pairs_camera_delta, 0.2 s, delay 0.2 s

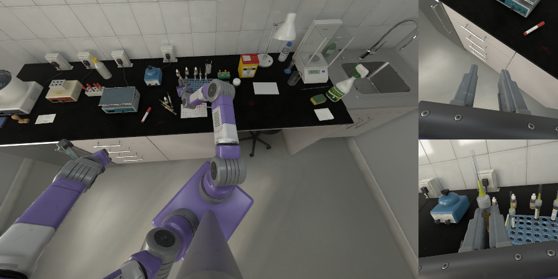R -192 -399 960, -33 -80 51, 94 -30 13, 11. L -442 63 561, -44 -15 88, 83 -45 34, 34. Camera 900, 0 -41 -91

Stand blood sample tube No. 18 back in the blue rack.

R: position x=+47 y=-40 z=+48 rotation rx=+0.0 ry=+2.8 rz=+6.3 grip=-11 | L: position x=+0 y=+0 z=+0
